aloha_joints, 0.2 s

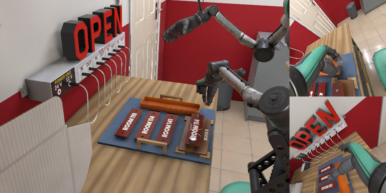R joints 19 23 1 110 48 -69 71, 557 -177 318, 29 87 -39, 86 -42 -31, 96, tips 15 -12 123, 21 106 124, 4 106 125, -13 107 122, -28 104 102. L joints 34 35 -63 109 50 -56 -11, 362 -14 79, 1 1 -100, -33 94 1, 17, tips 16 -31 124, 24 -64 126, 6 -63 125, -10 -43 56, -22 -42 50. Torso joints 365. Base. Camera 360 1084 633, 23 -86 -45, -96 -26 2
[0.597, 0.613, -1.108, 1.903, 0.878, -0.982, -0.191, 0.18, 0.016, -0.031, 0.124, 0.024, -0.064, 0.126, 0.006, -0.063, 0.125, -0.010, -0.043, 0.056, -0.022, -0.042, 0.050, 0.331, 0.401, 0.016, 1.925, 0.833, -1.212, 1.246, 1.00, 0.015, -0.012, 0.123, 0.021, 0.106, 0.124, 0.004, 0.106, 0.125, -0.013, 0.107, 0.122, -0.028, 0.104, 0.102, 0.365, 0.000, 0.000, 0.000]

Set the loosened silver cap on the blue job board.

[0.664, 0.567, -1.166, 1.756, 1.129, -0.966, -0.578, 0.03, 0.017, -0.043, 0.120, 0.023, -0.056, 0.123, 0.006, -0.059, 0.124, -0.010, -0.043, 0.056, -0.021, -0.041, 0.051, 0.330, 0.401, 0.017, 1.925, 0.834, -1.212, 1.245, 1.00, 0.015, -0.012, 0.123, 0.021, 0.106, 0.124, 0.004, 0.106, 0.125, -0.013, 0.107, 0.122, -0.028, 0.104, 0.102, 0.365, 0.000, 0.000, 0.000]
